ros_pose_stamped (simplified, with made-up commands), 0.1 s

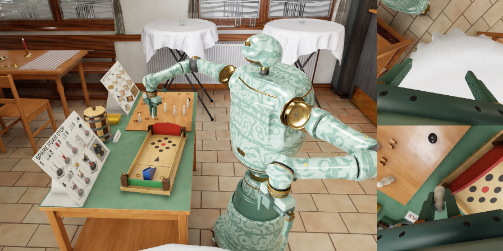R 386 -561 145, 2 -1 -100, -41 91 -1, 20. L 336 422 199, 0 0 -100, 0 100 0, 110. Base. Camera 868 882 942, -38 -77 -51, -89 45 -2
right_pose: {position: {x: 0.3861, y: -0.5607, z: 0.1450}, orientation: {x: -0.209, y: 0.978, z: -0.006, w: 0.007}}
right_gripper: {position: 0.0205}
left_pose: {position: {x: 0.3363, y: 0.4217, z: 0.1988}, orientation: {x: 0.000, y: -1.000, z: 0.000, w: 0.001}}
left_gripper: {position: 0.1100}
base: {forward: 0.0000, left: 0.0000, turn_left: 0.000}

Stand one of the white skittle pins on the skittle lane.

right_pose: {position: {x: 0.3944, y: -0.5058, z: 0.1523}, orientation: {x: -0.210, y: 0.978, z: -0.001, w: 0.006}}
right_gripper: {position: 0.0000}
left_pose: {position: {x: 0.3367, y: 0.4218, z: 0.1987}, orientation: {x: 0.000, y: -1.000, z: 0.000, w: 0.000}}
base: {forward: 0.0000, left: 0.0003, turn_left: 0.000}
